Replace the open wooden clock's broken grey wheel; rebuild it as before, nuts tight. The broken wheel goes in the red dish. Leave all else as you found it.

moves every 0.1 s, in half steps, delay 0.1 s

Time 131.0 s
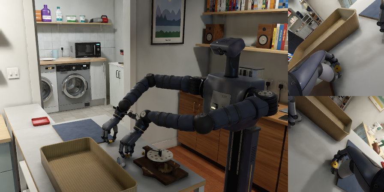C515 R454659607500600500420500440019t515530624i524563625m506564625r490540560l479540554e512587689 L481658563499600500583501556019t515471625i523437625m506437625r490459561l479460555e568603528

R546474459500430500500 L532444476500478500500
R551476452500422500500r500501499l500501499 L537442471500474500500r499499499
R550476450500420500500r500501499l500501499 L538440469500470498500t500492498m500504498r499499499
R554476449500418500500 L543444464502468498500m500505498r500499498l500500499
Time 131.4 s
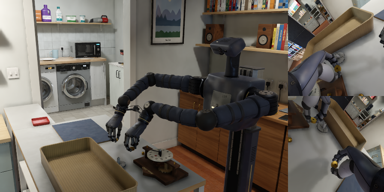C515 R465654597499600501464500407019t515530624i524563625m506564625r490541558l478541553e511587687 L489645557499600500571501571019t516471624i523437625m506437625r490458560l479459554e569597521

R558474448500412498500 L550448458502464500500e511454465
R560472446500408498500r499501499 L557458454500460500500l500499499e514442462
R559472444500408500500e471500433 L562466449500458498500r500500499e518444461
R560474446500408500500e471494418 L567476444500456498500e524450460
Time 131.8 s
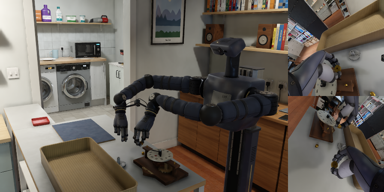C515 R477647586500600500531501405019t515530624i524563625m506564625r490542557l478541552e505588675 L501635547499600500547500588019t515471624i523437625m507437625r490458558l478459553e573587513

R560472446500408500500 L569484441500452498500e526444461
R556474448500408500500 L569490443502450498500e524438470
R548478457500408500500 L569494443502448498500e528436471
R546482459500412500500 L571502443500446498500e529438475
